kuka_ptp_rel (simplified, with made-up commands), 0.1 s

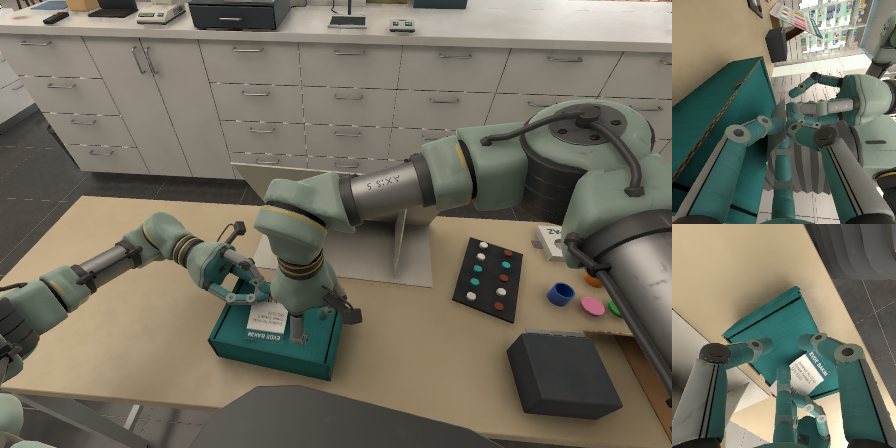R joints 97 -8 -106 100 -111 86 140, 355 128 123, 0 0 -100, -52 85 0, 35, tips 0 -23 144, 23 13 147, -23 13 147. L joints 30 54 -44 81 -68 102 -112, 391 225 116, -22 -97 -13, 33 -20 92, 0, tips 0 4 146, 7 -4 145, -5 -4 146. Torso joints 434. Base. Camera 105 22 621, 68 16 -72, 23 -97 0

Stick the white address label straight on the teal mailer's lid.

R: GRIP(37.3)
L: GRIP(28.7)
